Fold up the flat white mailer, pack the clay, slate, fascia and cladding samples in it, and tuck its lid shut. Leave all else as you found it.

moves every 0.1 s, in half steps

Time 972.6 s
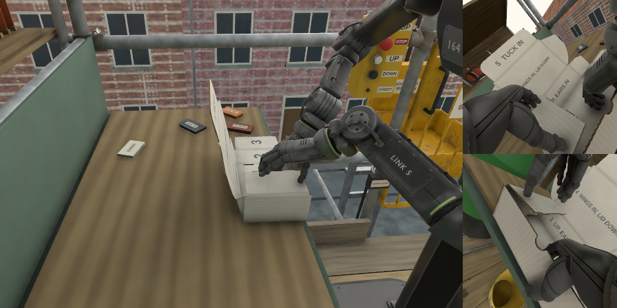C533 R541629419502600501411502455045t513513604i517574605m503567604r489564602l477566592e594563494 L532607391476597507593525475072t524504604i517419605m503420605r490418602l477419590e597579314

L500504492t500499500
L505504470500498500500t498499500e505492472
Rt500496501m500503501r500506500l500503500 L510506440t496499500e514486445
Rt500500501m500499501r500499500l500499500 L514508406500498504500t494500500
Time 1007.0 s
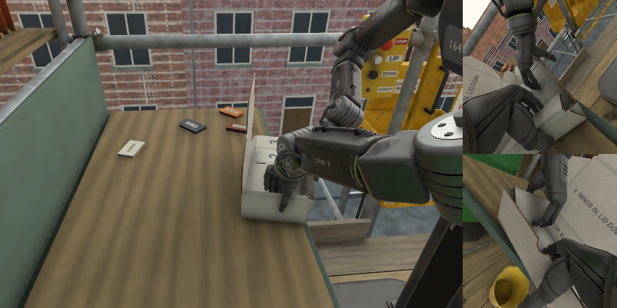C533 R549629415498600499404498473081t513490603i518589604m503591605r490591602l477588585e593565492 L533622388487599489497488401046t509492604i517435605m503433605r490438602l477438592e562542310

L502502498508502496500t501495500i500502500m500501500
Rm499499500 L500494496518504495500t500501500i500499500m500499500r500499500l500499500
L498488496526506493500t500502500i500498500m500498500l500498500
Rm499498501 L494482496530504493500i500499500r500498500
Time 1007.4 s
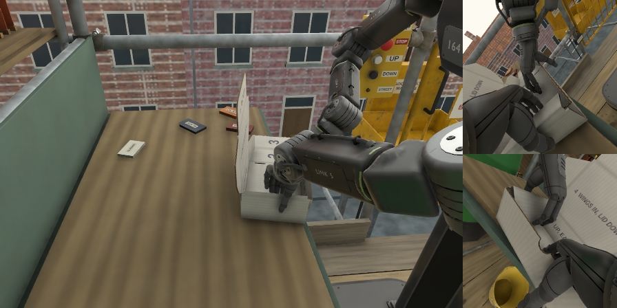C533 R547630415498600499404498473081t513492604i518589604m504590604r490591602l477588585e593565492 L533621388490600499495499400050t509495604i517433605m503432605r490437602l477437592e564543307

L496484496522502495500l500499500
L498490496
Rt499500499 Lt500498500
hold
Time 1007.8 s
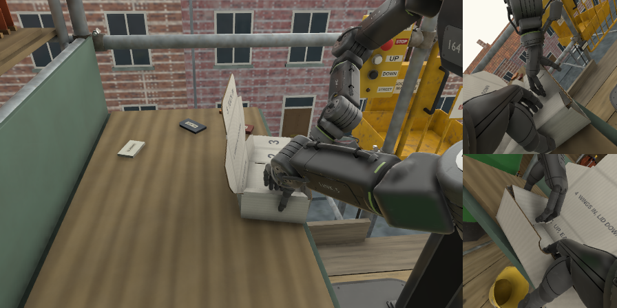C533 R548630415498600499404498473081t513493604i518589604m504590605r490591602l477588585e593565491 L533619388492599507495506400052t509496604i517432605m503431605r490436602l477436592e566545304

Rt500498500
Lt500497500i500502500
Rm498500502
Rt500499500
Re510508494
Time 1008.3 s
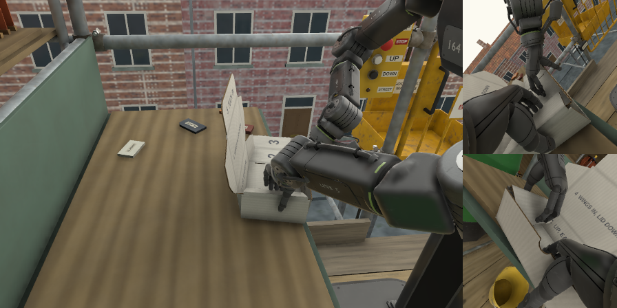C533 R548629415498600499404498473081t513490603i518589604m504590605r490591602l477588585e593565491 L533619388492599507495506400051t509495604i517432605m503431605r490436602l477436592e566545304

Re537524487 Li500503500
Rm498501501e565540479 Lt501497500
R502510502e583550469
Re592554460
